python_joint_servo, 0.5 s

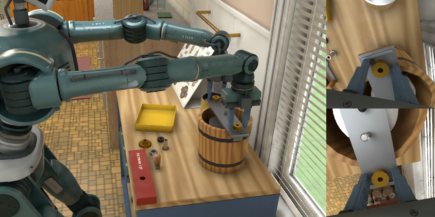R joints 94 -1 -114 25 -67 84 112, 642 -105 210, 0 0 -100, 100 2 0, 37. L joints 94 1 -108 29 -72 84 -93, 637 101 209, 0 0 -100, 87 -49 0, 37. Torso joints 411. Base. Camera 231 -1048 786, 16 87 -46, 98 -18 1
right.servo_j([1.645, -0.009, -1.983, 0.436, -1.164, 1.464, 1.959])
right.gripper.move(0.037)
left.servo_j([1.636, 0.026, -1.891, 0.512, -1.257, 1.472, -1.620])
left.gripper.move(0.037)
torso.move(0.411)
base.move(0.000, 0.000, 0.000)

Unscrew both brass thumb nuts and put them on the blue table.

right.servo_j([1.646, -0.010, -1.991, 0.435, -1.158, 1.463, 2.166])
right.gripper.move(0.000)
left.servo_j([1.648, 0.020, -1.949, 0.508, -1.198, 1.460, -1.835])
left.gripper.move(0.000)
